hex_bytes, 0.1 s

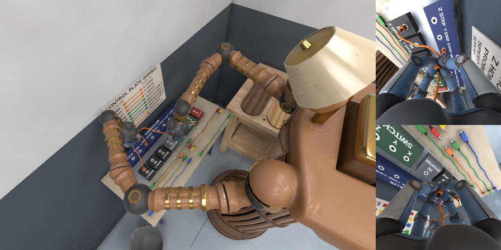R -95 1019 562, -21 98 -4, -57 -16 -81, 9, tips 0 -14 178, 15 0 178, 1 15 178, -14 0 177. L -340 1005 534, 16 98 10, -98 14 16, 9, tips 0 14 178, 14 -1 178, 0 -15 178, -15 0 177. Base. Camera 1221, -1 84 54, 100 1 0

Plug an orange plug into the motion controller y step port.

8037F387C817806814FFF80080080080080080080080080080080080080F8228BC800800800FFF8008008008017E78007F58067F380E8177F9800800800
